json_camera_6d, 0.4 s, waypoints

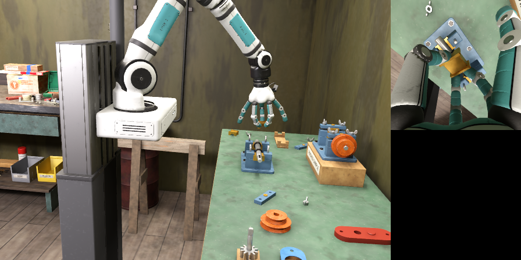R 269 -31 1462, 10 94 33, -15 34 -93, 32, tips 0 -26 146, 89 -29 145, 13 19 146, -14 18 146, -91 -30 145. Base. Camera 528, 4 -96 -28
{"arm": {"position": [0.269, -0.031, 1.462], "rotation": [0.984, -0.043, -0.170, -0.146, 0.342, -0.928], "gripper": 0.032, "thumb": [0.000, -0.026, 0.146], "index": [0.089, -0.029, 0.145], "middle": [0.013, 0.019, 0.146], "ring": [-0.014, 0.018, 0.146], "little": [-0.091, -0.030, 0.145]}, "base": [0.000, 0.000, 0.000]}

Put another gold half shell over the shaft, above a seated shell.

{"arm": {"position": [0.258, 0.002, 1.495], "rotation": [0.993, 0.065, -0.100, -0.114, 0.285, -0.952], "gripper": 0.017, "thumb": [0.000, -0.006, 0.136], "index": [0.090, -0.029, 0.145], "middle": [0.013, 0.003, 0.139], "ring": [-0.014, 0.003, 0.140], "little": [-0.092, -0.030, 0.144]}, "base": [0.000, 0.000, 0.000]}
